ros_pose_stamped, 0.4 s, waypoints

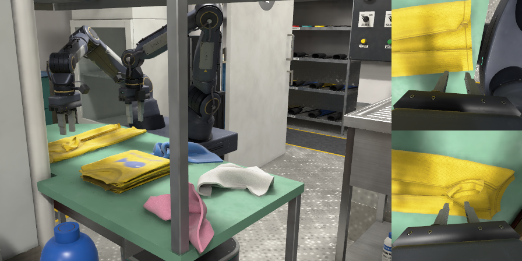R 538 20 922, 0 1 -100, 92 39 1, 37. L 291 72 925, 0 0 -100, -100 -3 0, 39. Base. Camera 1189 1248 1267, -70 -67 -26, -69 72 0
right_pose: {position: {x: 0.5385, y: 0.0203, z: 0.9223}, orientation: {x: 0.552, y: 0.834, z: 0.003, w: 0.000}}
right_gripper: {position: 0.0368}
left_pose: {position: {x: 0.2908, y: 0.0721, z: 0.9253}, orientation: {x: 0.717, y: -0.698, z: 0.001, w: 0.001}}
left_gripper: {position: 0.0391}
base: {forward: 0.0000, left: 0.0000, turn_left: 0.000}

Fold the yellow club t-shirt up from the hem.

right_pose: {position: {x: 0.4005, y: -0.0512, z: 0.9313}, orientation: {x: 0.603, y: 0.798, z: 0.001, w: 0.002}}
left_pose: {position: {x: 0.2740, y: 0.0615, z: 0.9183}, orientation: {x: 0.767, y: -0.641, z: 0.001, w: -0.001}}
left_gripper: {position: 0.0361}
